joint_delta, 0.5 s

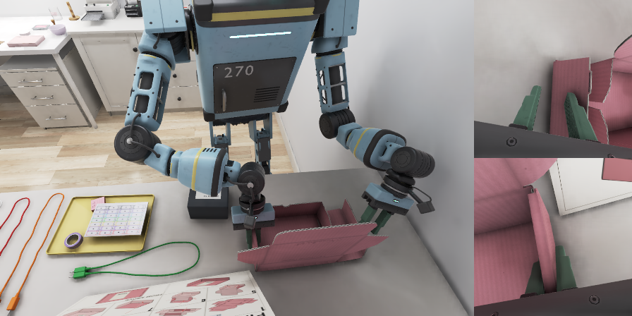R joints 69 25 -80 94 27 -79 78, 531 -100 23, 50 -5 -87, -11 -99 0, 9. L joints 42 6 2 89 31 -94 -7, 564 220 69, 34 -42 -84, -25 -90 35, 34. Torso joints 482. Base. Camera 787 -212 693, -66 15 -74, 21 98 1

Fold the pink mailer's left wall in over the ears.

R492498489498467508515491 L498492506506523504490501 B500500500
